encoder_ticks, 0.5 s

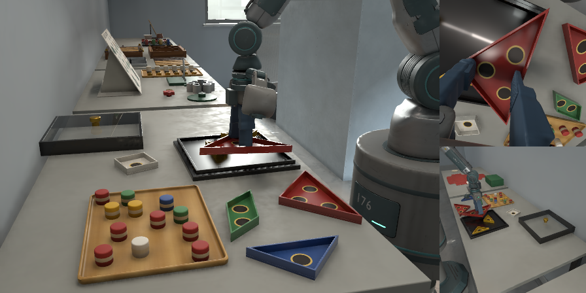R joints 27 20 125 5 36 -23, 413 -184 68, 1 5 -100, 15 99 5, 66. Torso joints 106. Base. Camera 854 653 394, -38 -86 -33, -91 41 0
2359,2274,3466,2101,2458,1790,66,106,0,0,2048

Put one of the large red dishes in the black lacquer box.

2362,2286,3466,2112,2448,1778,70,106,0,0,2048
